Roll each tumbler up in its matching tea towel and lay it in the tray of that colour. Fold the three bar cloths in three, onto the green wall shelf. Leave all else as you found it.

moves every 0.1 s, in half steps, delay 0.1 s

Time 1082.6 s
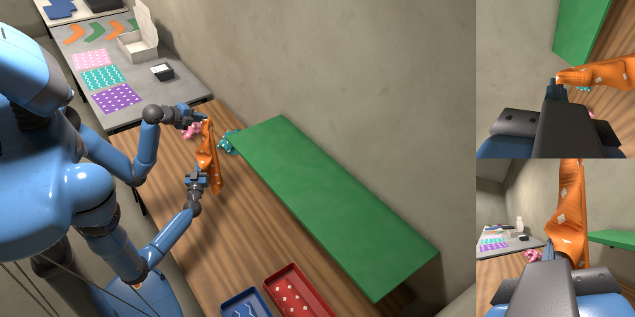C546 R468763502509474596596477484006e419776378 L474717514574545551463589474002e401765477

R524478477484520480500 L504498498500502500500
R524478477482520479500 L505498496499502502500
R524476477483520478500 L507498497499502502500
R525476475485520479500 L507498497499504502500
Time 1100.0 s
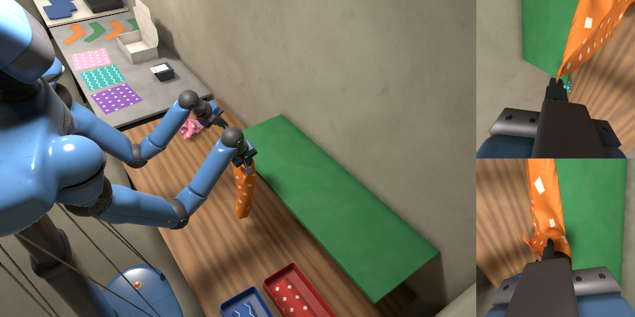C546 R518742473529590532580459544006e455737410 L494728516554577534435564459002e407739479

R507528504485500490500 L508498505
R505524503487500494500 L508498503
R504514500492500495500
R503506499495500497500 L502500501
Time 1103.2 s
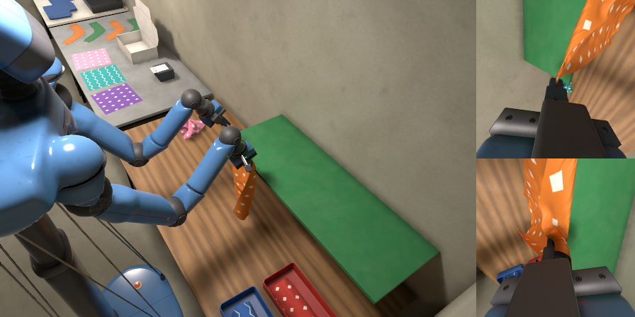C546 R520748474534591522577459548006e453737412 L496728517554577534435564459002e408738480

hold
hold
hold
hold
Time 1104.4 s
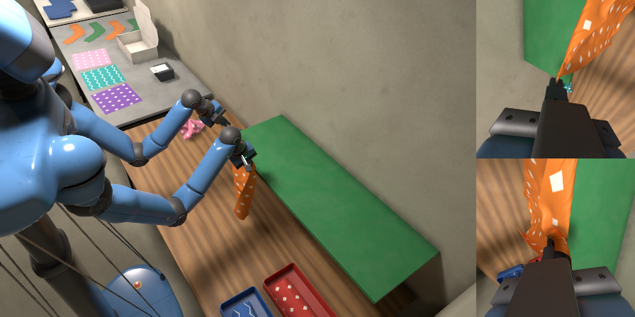C546 R520748474534591522578459548006e453737412 L496728517554577534435564459002e408738480

R498502499508522505500
R498502499510526506500
R497502498512530507500
R496504500512530507500
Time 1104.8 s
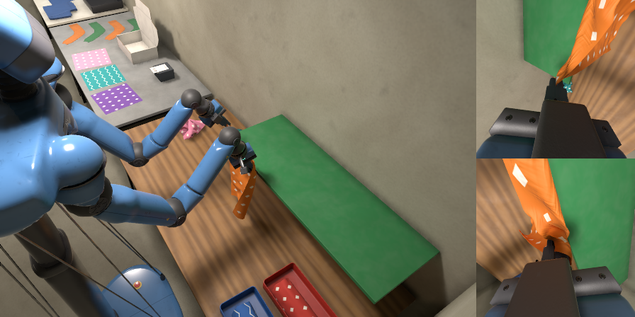C546 R519749474535591522587460530006e452737412 L496728517554577534435564459002e408738480

R496502500512530507500
R497502501512530507500
R497502501512530507500
R496504500512530507500
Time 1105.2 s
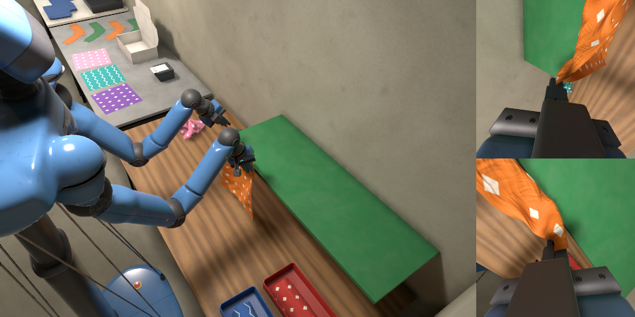C546 R519750474534591522593464506006e452738411 L496728517554577534435564459002e408738480

R496502500512530507500
R497502498512530507500
R497502498510530506500
R497504498510530506500
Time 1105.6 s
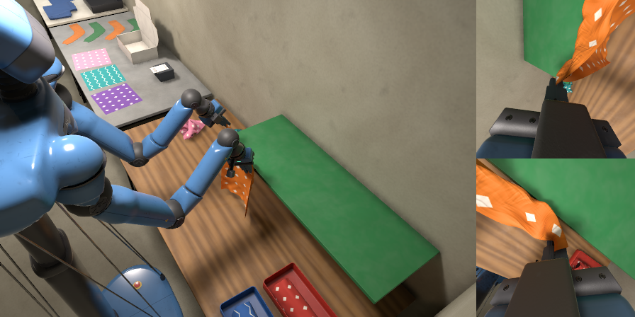C546 R518750473534591522593470481006e451738411 L496728517554577534435564459002e408738480

R497504501512530507500
R497502501512530507500
R497502498511530509500
R497502498512530507500
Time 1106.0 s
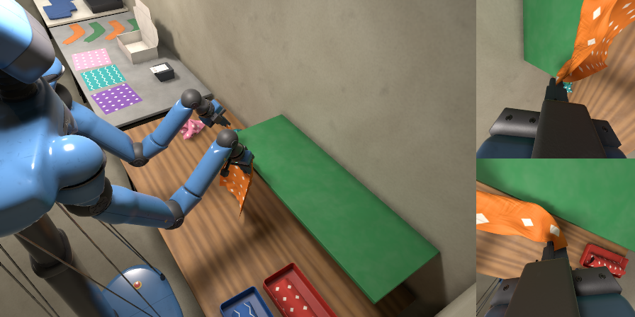C546 R517751473534591522587477457006e450739410 L496728517554577534435564459002e408738480

R497502501512530507500
R496502500510530506500
R496502500510530506500
R496504500512530507500
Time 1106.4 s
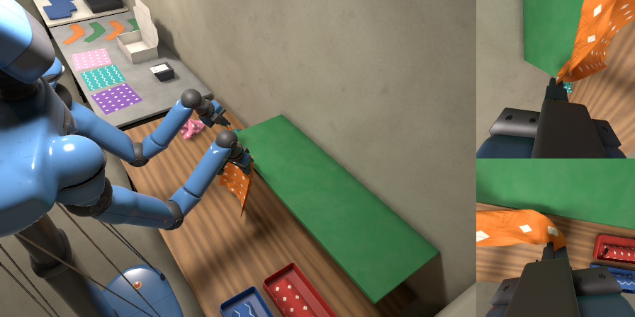C546 R517752473535591522576486437006e450739410 L496728517554577534435564459002e408738480

R498504499512530507500
R498502499512530507500
R497502498512530507500
R496502500510530506500
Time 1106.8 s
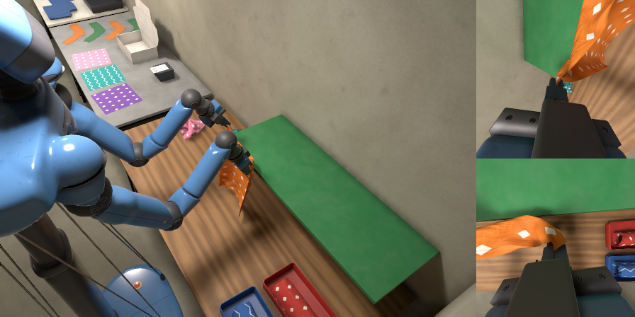C546 R516752473534591522560497420005e449739410 L496728517554577534435564459002e408738480

R496502500508524505500
R498502499507516504500
hold
hold
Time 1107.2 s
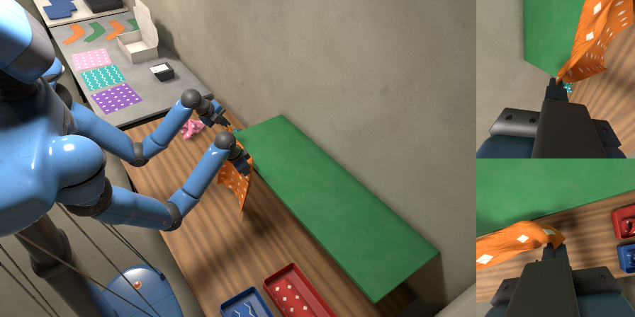C546 R516753473535591522546504411005e449740409 L496728517554577534435564459002e408738480

hold
hold
hold
hold
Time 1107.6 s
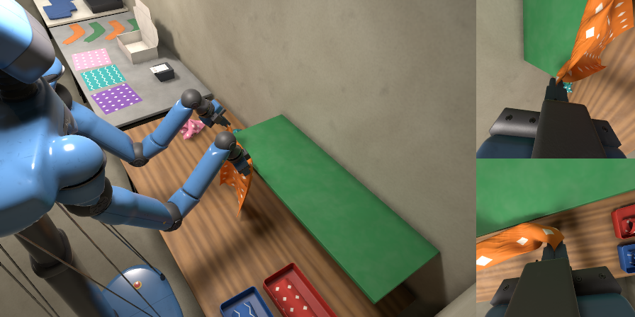C546 R516753473534591522546504412005e449740409 L496728517554577534435564459002e408738480

hold
hold
hold
hold
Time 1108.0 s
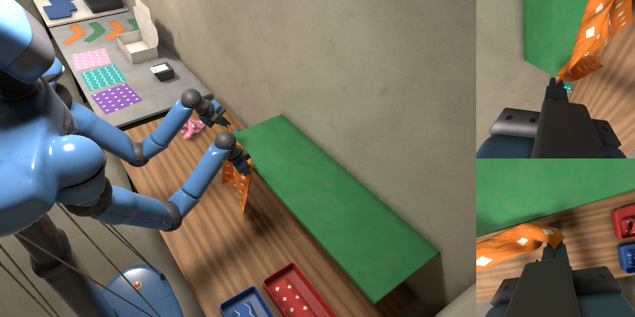C546 R516753473534591522547504412005e449740409 L496728517554577534435564459002e408738480

hold
hold
hold
hold
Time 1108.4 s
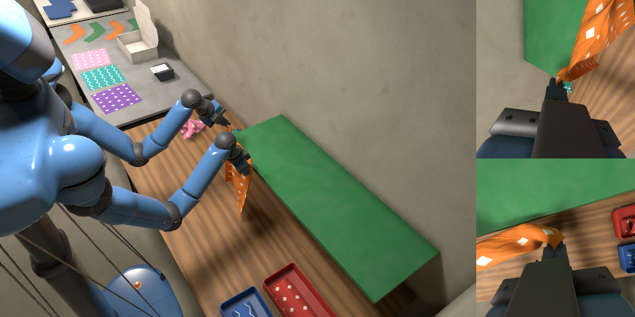C546 R516753473534591522547504412005e449740409 L496728517554577534435564459002e408738480

hold
hold
hold
hold
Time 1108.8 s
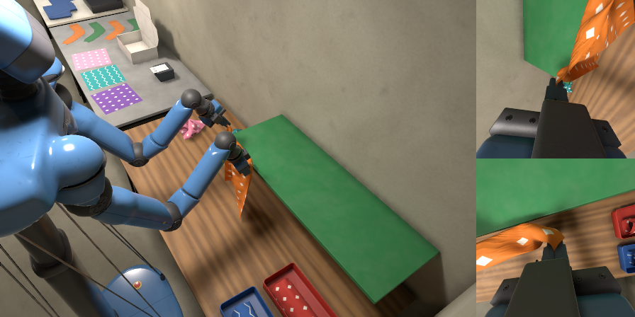C546 R516753473534591522547504412005e449740409 L496728517554577534435564459002e408738480

hold
hold
hold
hold
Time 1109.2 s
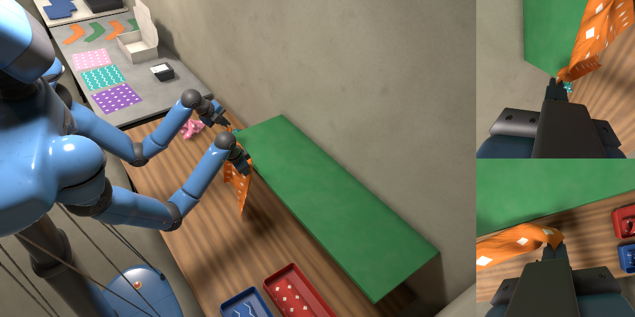C546 R516753473534591522547504412005e449740409 L496728517554577534435564459002e408738480

hold
hold
hold
hold
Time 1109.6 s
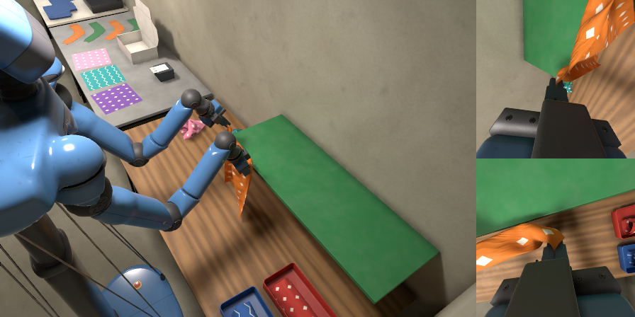C546 R516753473534591522547504412005e449740409 L496728517554577534435564459002e408738480

hold
hold
hold
R510498506 L508508505
R523500512501502498500 L517520511
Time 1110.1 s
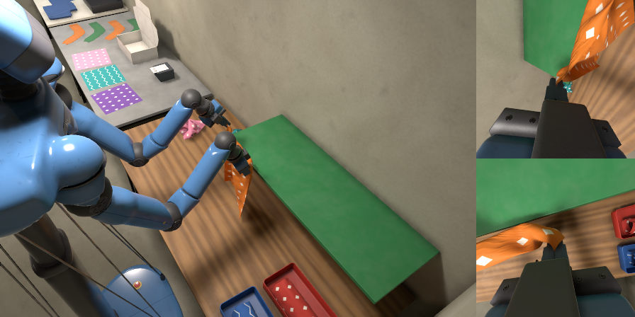C546 R516753473534591522547504412005e449740409 L496728517554577534435564459002e408738480

R532506513 L519534512
R530512512502500497500 L514544508499500502500
R514522504501500498500 L503546502496500502500
R497532493499500502500 L492542495496500502500
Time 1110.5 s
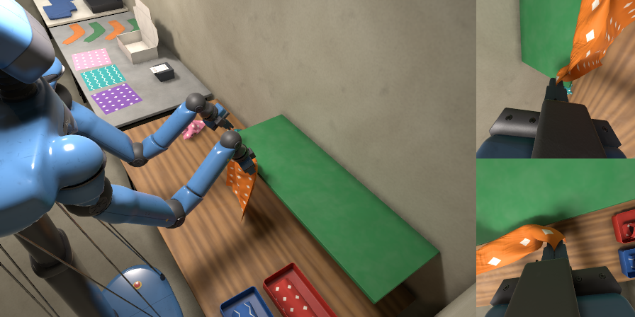C546 R522755476536591523546504411005e452738411 L499735519554577534435564459002e407738480

R484534488 L483536489498500503500
R479528484499500502500 L476532485498500503500
R474520481 L471526482498500503500
R469514478 L467520482
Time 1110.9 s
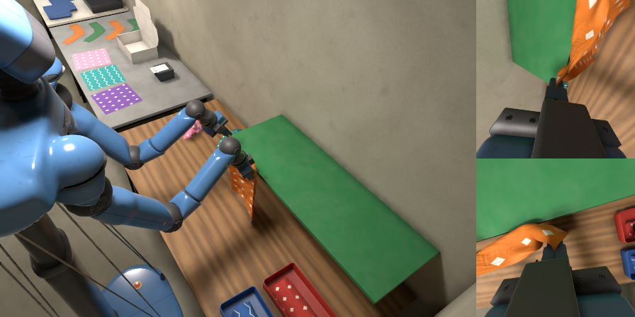C546 R520762474535591522546504411005e449740408 L496743518552579532433561458002e403742479

R467510477 L463514479498500503500
R467506477 L462510478
R467506477 L463508477
R465506476 L463510477499500502500
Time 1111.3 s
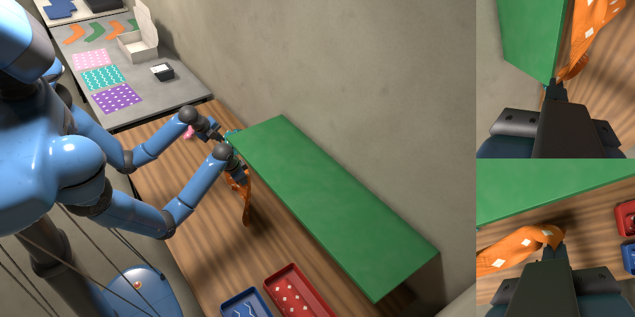C546 R513764469535591522546504411005e443745403 L489747513551580531432560457002e396745476

R465508476 L463514477498500503500
R465512476 L463516477
R462516474499498502500 L460522477498500503500
R459520472497496501500 L455528474497500505500
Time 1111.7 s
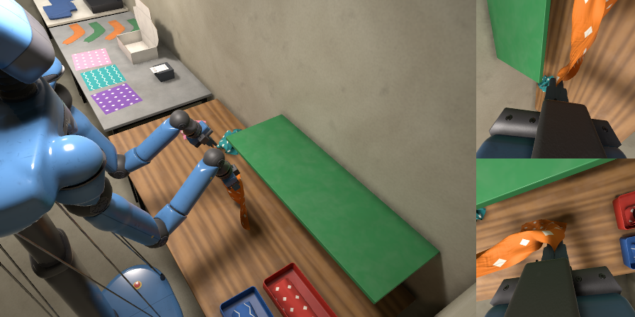C546 R505766464535591522546504411005e437748397 L480750508550581531431559457002e388749473

R457524471497496501500 L453530473497500505500
R457526471497496501500 L454532471497500505500
R457526471497496501500 L456534472497500505500
R458528473497496501500 L458536473497500505500
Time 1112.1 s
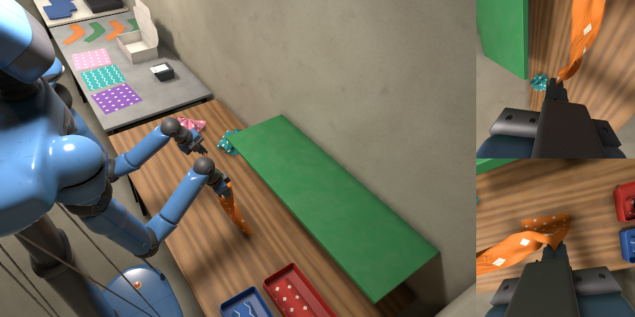C546 R496771457533592521549502413005e430751390 L471756502547583529430555456002e378752470

R459530475499496502500 L459538475497500505500
R462532474499496502500 L461540476497500505500
R462534474497496501500 L461542476
R463534477 L463542477498500503500
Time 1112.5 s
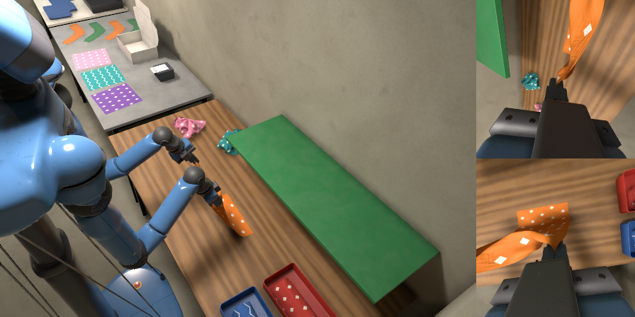C546 R487778451532592521551502414005e422753381 L461765497544585527428552454002e367754467

R469526481497498501500 L471534482498500503500
R480518487 L481522488498500503500
R492510495 L489512495
hold
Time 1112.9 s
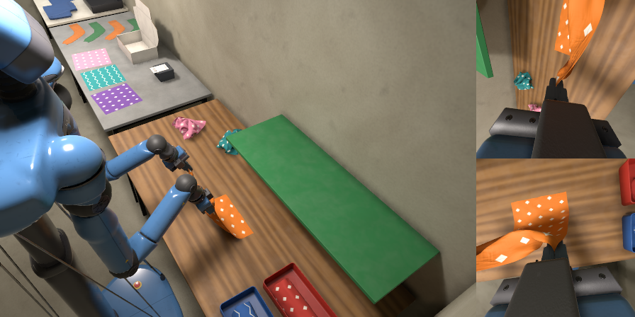C546 R480784447532593520553500415005e417754375 L455772493543587526427550454002e358754465

hold
R500500500
hold
hold
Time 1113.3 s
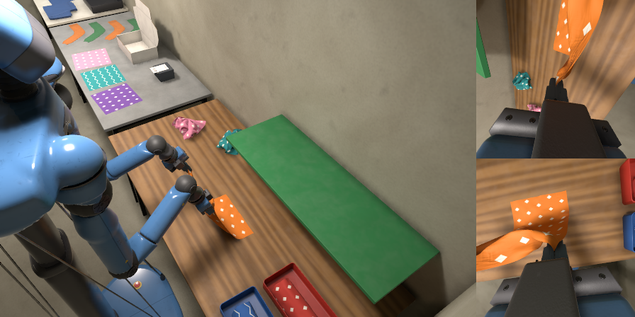C546 R480784447531593520553500415005e417754374 L455773493542587526427550454002e358754465

hold
hold
hold
R488512490498492499500 L489512491499500502500
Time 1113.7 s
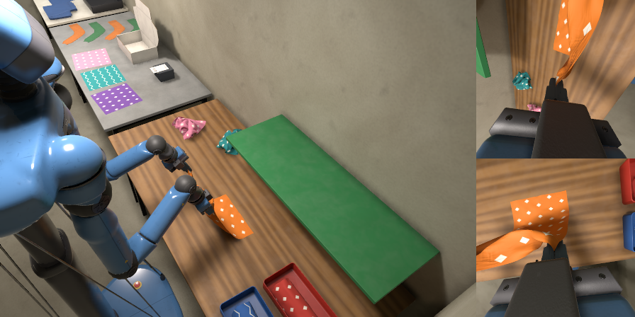C546 R480784447532593520553500415005e416754374 L455773493542587526427550454002e358754465

R473526476496484500500 L477526481498500503500
R458538465491478499500 L463540469496500507500
R448546458488474500500 L452548463495500508500
R447550457488472500500 L451554462495500508500
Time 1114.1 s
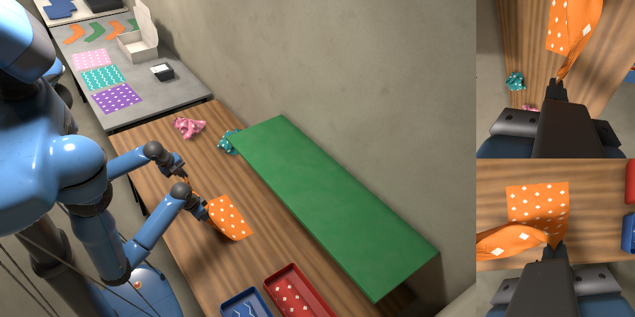C546 R474791442529594519563496423005e412754368 L449780488539589524425546453002e352754464

R450550459488470500500 L452556463495500508500
R455548462488470500500 L454558464495500508500
R458548465488470500500 L456558465495500508500
R462546467489470503500 L457558466493500507500
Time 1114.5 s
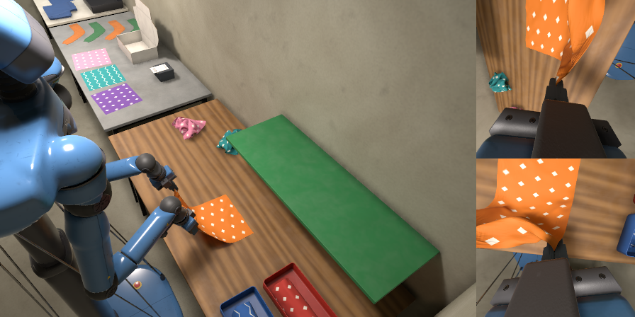C546 R463802433526595517579489440006e405752357 L438792480533592521422539451002e341752464

R463544469489470503500 L457558466493502507500
R466542472490470501500 L459558467494502510500
R469542474491470499500 L463554469494500510500
R473540476490470501500 L466554472494500510500
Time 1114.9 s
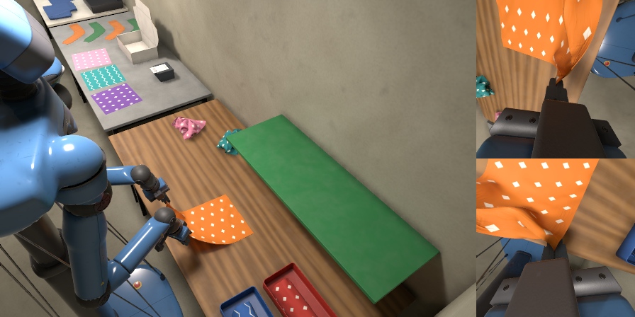C546 R455812426521597514591486461005e402750350 L429805473527595517420532450002e334750466

R474540477490470501500 L468554473494500510500
R478538479492470502500 L468554473494500510500
R476536478492470502500 L469552474494500510500
R475536480492470502500 L467552474492500509500
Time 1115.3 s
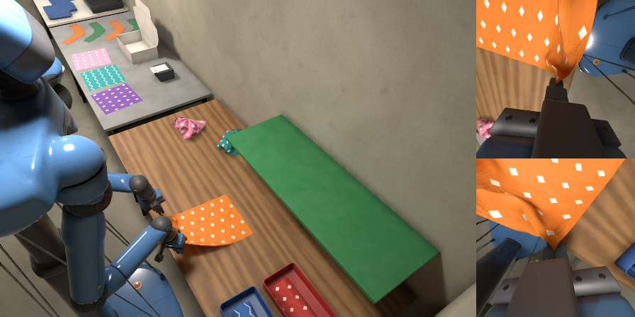C546 R449821421517598512597485484006e400748346 L422817467520597513418524448002e331750468

R474536481492470502500 L464550475492500509500
R471534482491470504500 L467544477494500510500
R469534481491470504500 L471538479494500510500
R469534481491470506500 L471536482495500508500
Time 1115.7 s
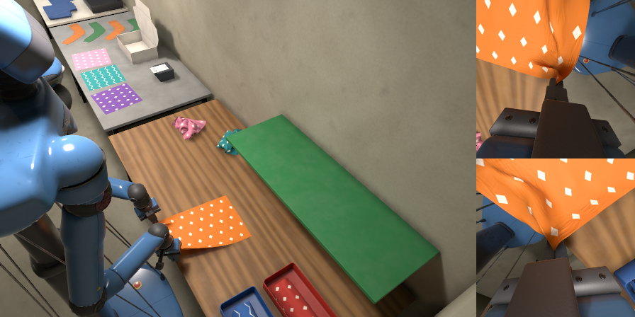C546 R443829417513599509599486507006e400748344 L414828461513599508416515447002e330749470

R471532482491472506500 L471534482495500508500
R476524485494478506500 L476526485496500507500
R483514489495484504500 L485516490497500505500
R492506495 L492508495
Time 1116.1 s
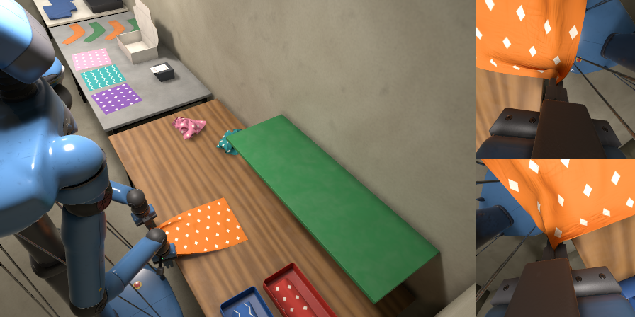C546 R438835413508600506596491527006e401747343 L409834458508600505416509447002e331749471

R498502499500498500500
hold
hold
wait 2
R502498497500500500518 L498498503500500500522
